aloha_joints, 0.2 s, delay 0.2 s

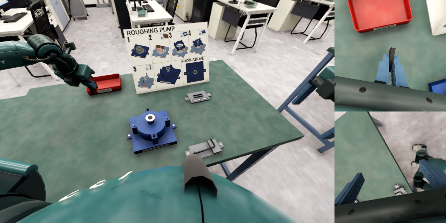R joints 128 68 -123 111 -77 88 -61, 407 -338 195, 1 0 -100, -99 -17 -1, 110. L joints 115 74 -123 103 -97 58 32, 506 406 125, 41 -1 -91, 1 -100 1, 7. Torso joints 420. Base. Head 10 49. Camera 106 13 485, 65 11 -75, 17 -99 0
[2.002, 1.287, -2.151, 1.794, -1.700, 1.011, 0.553, 0.06, 2.235, 1.189, -2.142, 1.938, -1.337, 1.537, -1.062, 1.00, 0.420, 0.000, 0.000, 0.000, 0.170, 0.852]

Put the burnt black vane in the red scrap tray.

[1.830, 1.011, -2.128, 1.288, -1.503, 0.888, 0.408, 0.00, 2.232, 1.189, -2.143, 1.938, -1.339, 1.534, -1.062, 1.00, 0.422, 0.000, 0.000, 0.000, 0.170, 0.851]
